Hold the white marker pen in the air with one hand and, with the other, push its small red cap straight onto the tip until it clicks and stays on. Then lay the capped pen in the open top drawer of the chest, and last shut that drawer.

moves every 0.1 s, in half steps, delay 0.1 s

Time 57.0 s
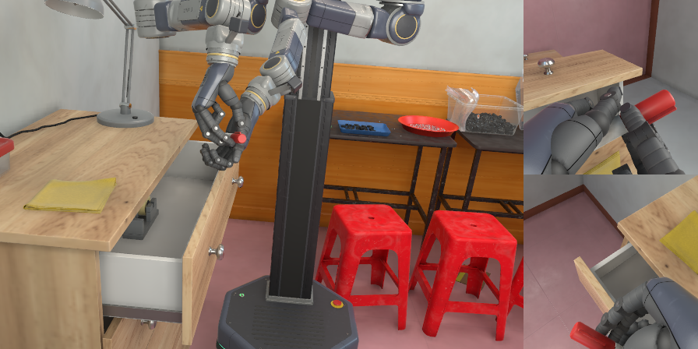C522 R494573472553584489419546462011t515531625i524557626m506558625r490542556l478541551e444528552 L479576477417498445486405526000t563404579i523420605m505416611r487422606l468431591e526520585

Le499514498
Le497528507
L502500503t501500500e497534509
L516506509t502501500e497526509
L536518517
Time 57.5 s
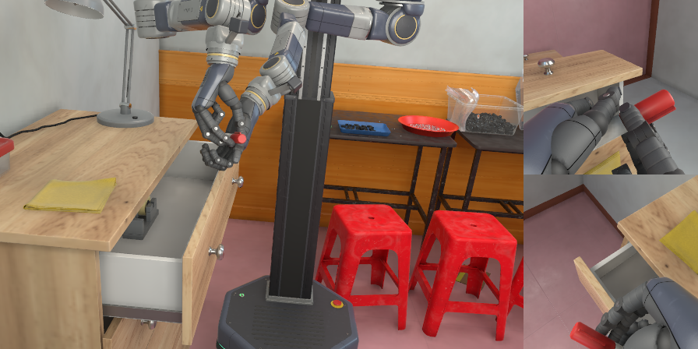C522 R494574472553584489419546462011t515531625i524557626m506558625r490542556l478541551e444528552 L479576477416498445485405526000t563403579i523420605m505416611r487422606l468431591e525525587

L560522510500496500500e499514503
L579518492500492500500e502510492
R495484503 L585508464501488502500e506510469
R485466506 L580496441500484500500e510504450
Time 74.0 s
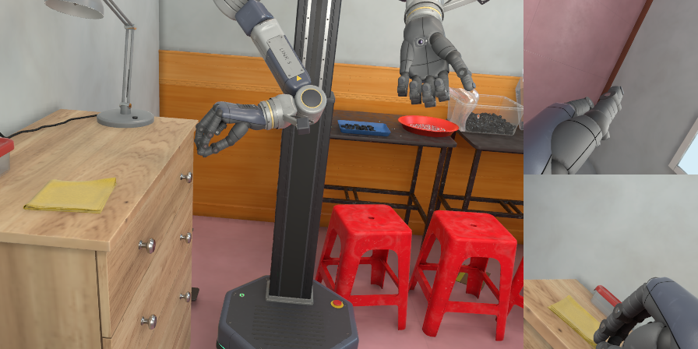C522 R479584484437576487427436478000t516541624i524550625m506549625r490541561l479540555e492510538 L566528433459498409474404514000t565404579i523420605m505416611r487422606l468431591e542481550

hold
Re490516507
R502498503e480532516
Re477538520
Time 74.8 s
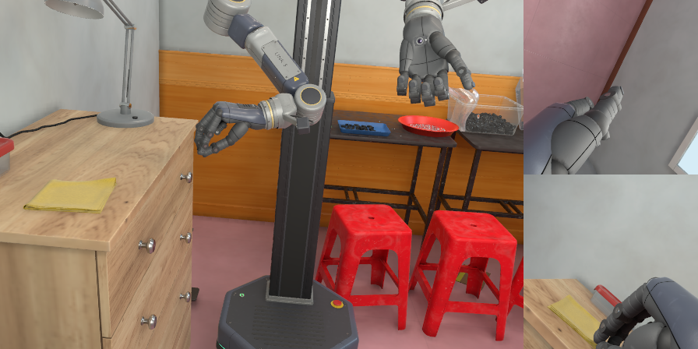C522 R479584484437577487426436478000t516541624i524550625m506549625r490541561l479540555e486520543 L566528433458498409474404514000t565404579i523420605m505416611r487422606l468431591e542481550

Re495536525
Re501536526
Re504534527
Re506532527
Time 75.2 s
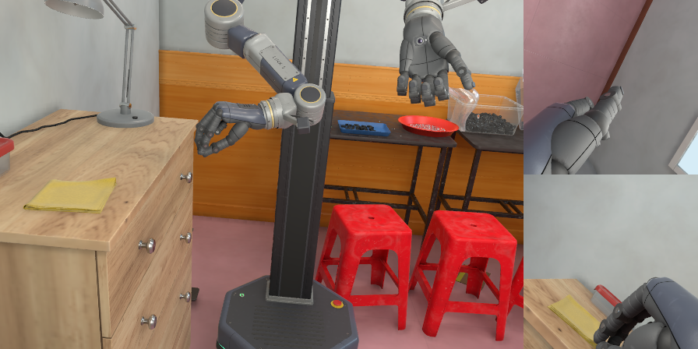C522 R479584484437577487426436478000t516541624i524550625m506549625r490541561l479540555e484528548 L566528433459498409474404514000t565404579i523420605m505416611r487422606l468431591e542481550

Re511532527
Re514530527
Re515528526
Re517526525
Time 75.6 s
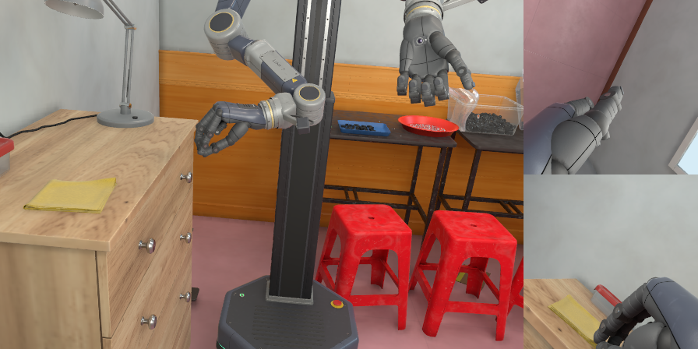C522 R479584484437577487426436478000t516541624i524550625m506549625r490541561l479540555e486535554 L566528433459498409474404514000t565404579i523420605m505416611r487422606l468431591e542481550

Re521524524
Re524522525
Re526520524
Re526518521
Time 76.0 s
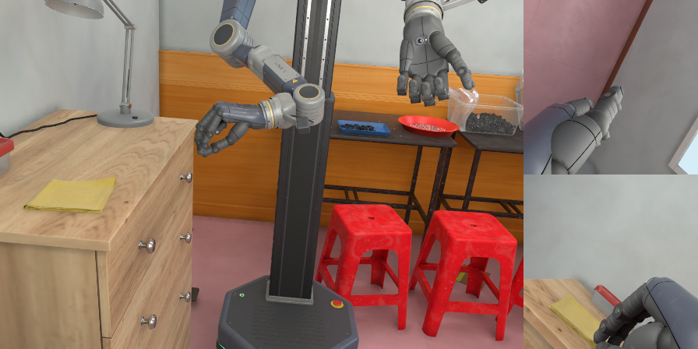C522 R479584484437577487426436478000t516541624i524550625m506549625r490541561l479540555e490541560 L566528433459498409474404514000t565404579i523420605m505416611r487422606l468431591e542481550

Re528516520
Re530514519
Re527510515
hold
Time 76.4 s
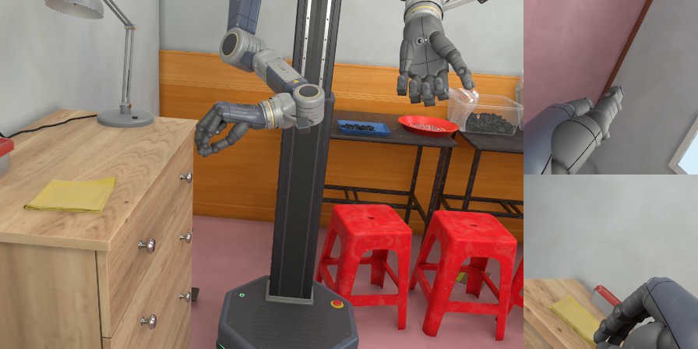C522 R479584484437577487426436478000t516541624i524550625m506549625r490541561l479540555e496545565 L566528433459498409474404514000t565404579i523420605m505416611r487422606l468431591e542481550

hold
hold
R504502527497502492500
R508508555495504482500
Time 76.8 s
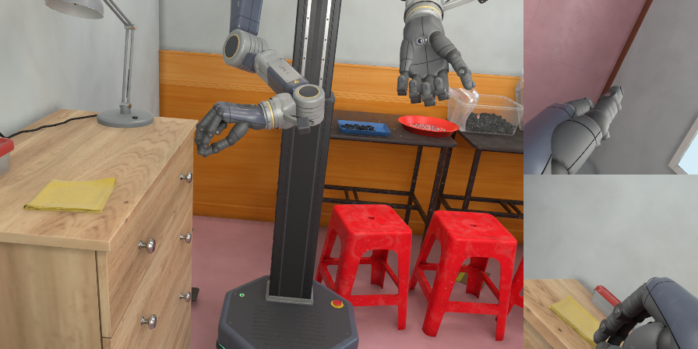C522 R479584484437577487426436479000t516541624i524550625m506549625r490541561l479540555e497546566 L566528433459498409474404514000t565404579i523420605m505416611r487422606l468431591e542481550

R511514580492506474500
R514516595490506471500
R513518605489508469500
R507518606490510471500
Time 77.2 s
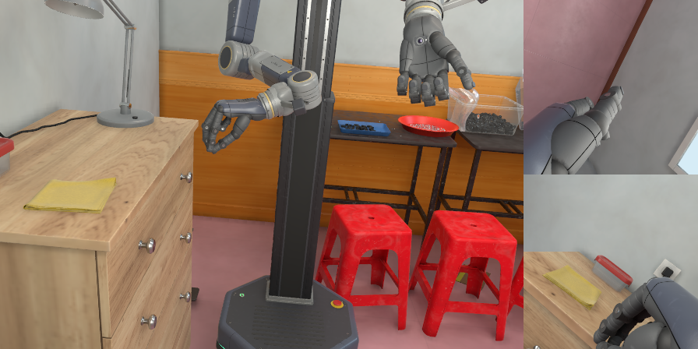C522 R483588502453587483414451486000t516541624i524550625m506549625r490541561l479540555e494554581 L566528434458498409474404514000t565404579i523420605m505416611r487422606l468431591e542481550

R499516605492512474500
R491514605494514480500
R481512604494514487500
R470510602496516493500
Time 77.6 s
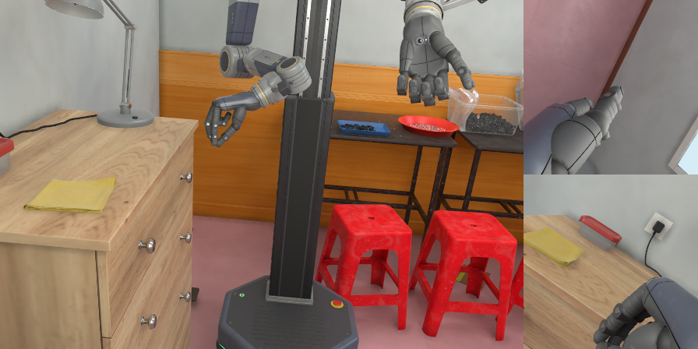C522 R483592525468593481406467496000t516541624i524550625m506549625r490541561l479540555e493558604 L566528433459498409474404514000t565404579i523420605m505416611r487422606l468431591e542481550

R461506599499518498500
R453502595499518503500
R450502594502518506500
R449502593501518509500
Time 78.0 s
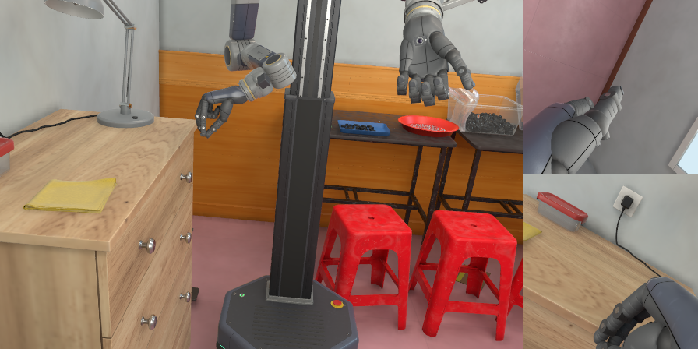C522 R474593546467593484406468509000t516541624i524550625m506549625r490541561l479540555e494556625 L566528434458498409474404514000t565404579i523420605m505416611r487422606l468431591e542481550

R448502591501518509500
R449502593500518507500
R449502593500520507500
R449500593503520508500
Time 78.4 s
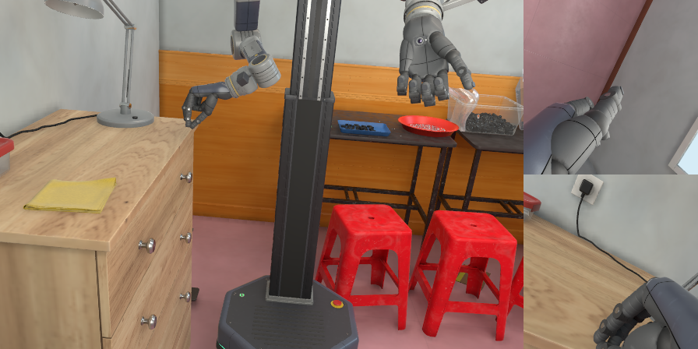C522 R462594567460591489410463522000t516541624i524550625m506549625r490541561l479540555e497550642 L566528433459498409474404514000t565404579i523420605m505416611r487422606l468431591e542481550

R449502593503518508500
R448502591500518507500
R448502591500518507500
R450500590501518509500
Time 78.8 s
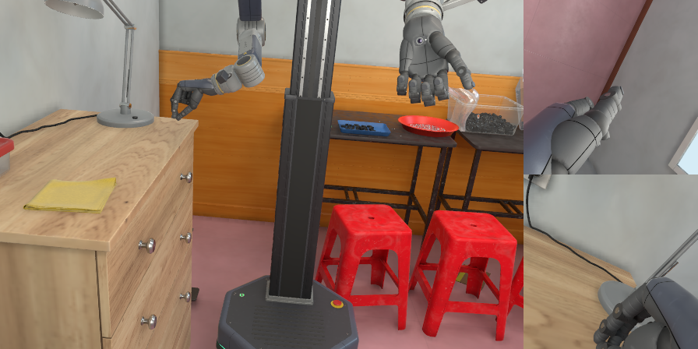C522 R450594587454589496416458533000t516541624i524550625m506549625r490541561l479540555e501542654 L566528434458498409474404514000t565404579i523420605m505416611r487422606l468431591e542481550

R456500581502516506500
R466500567501514504500
R483500538
R495500513501502502500
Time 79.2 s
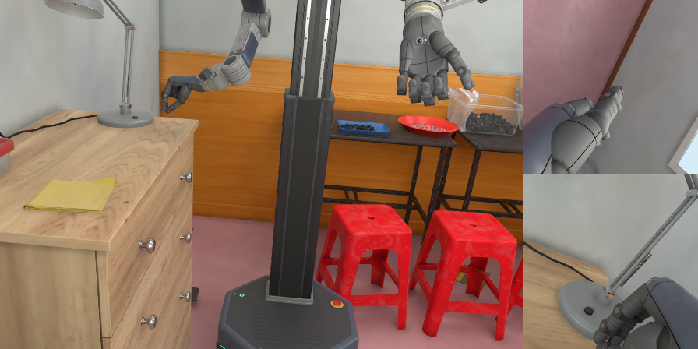C522 R441594603451587502421455542000t516541624i524550625m506549625r490541561l479540555e504535662 L566528434458498409474404514000t565404579i523420605m505416611r487422606l468431591e543481550

hold
hold
hold
hold
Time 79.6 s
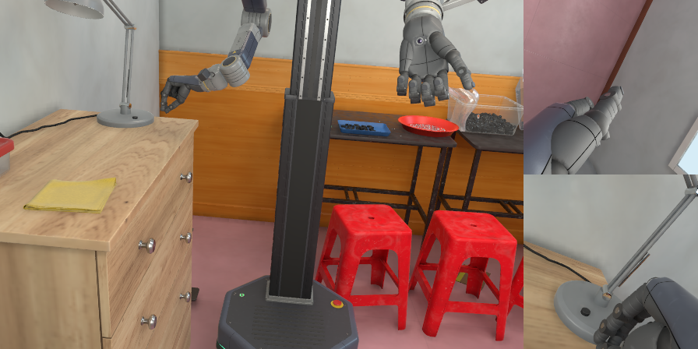C522 R441594603451587502422454542000t516541624i524550625m506549625r490541561l479540555e504534662 L566528433459498409474404514000t565404579i523420605m505416611r487422606l468431591e543481549

R504500502 L502498503
R506500501
hold
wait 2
R490516507
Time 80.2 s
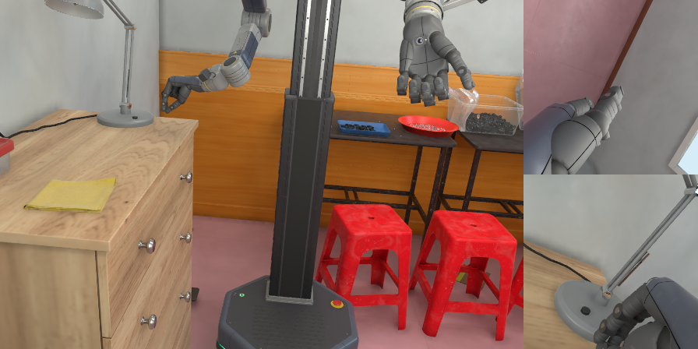C522 R442595603450587502422454542000t516541624i524550625m506549625r490541561l479540555e504534662 L566528434459498409474404514000t565404579i523420605m505416611r487422606l468431591e543481549

R480534513
R476542514e489510491
R476540514
R476530514
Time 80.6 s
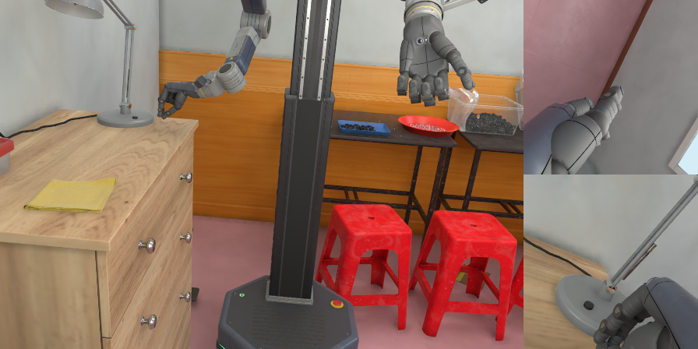C522 R438601605450587502422454542000t516541624i524550625m506549625r490541561l479540555e503536661 L566528434459498409474404514000t565404579i523420605m505416611r487422606l468431591e543481549

R476518514
R477508513
R478500515
R482498520t501503499
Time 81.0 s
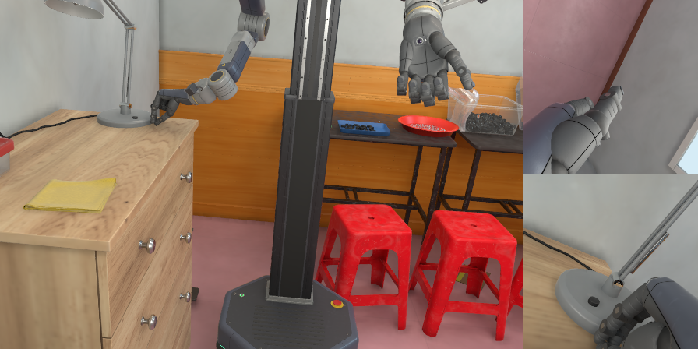C522 R432606608451587502422454542000t516541624i524550625m506549625r490541561l479540555e502537660 L566528433458498409474404514000t565404579i523420605m505416611r487422606l468431591e543481549

R486498522
R484500530
R482500534
R481500537
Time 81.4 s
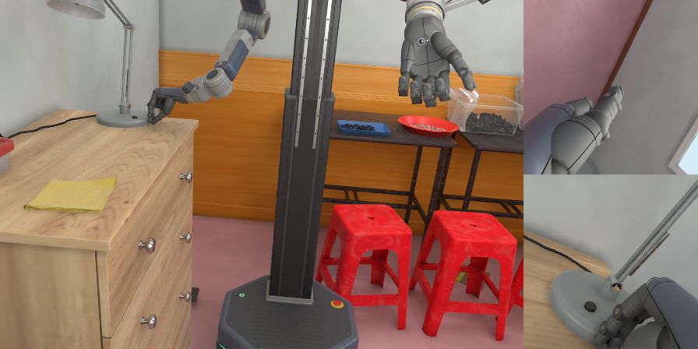C522 R429605610451587502421455542000t516539624i523547624m506546623r490541561l479540555e502535662 L567528433459498409474404514000t565404579i523420605m505416611r487422606l468431591e543481549

R480502538
R480502535i501502501 L498496504
R480502538t501505498i501504501
R479502536
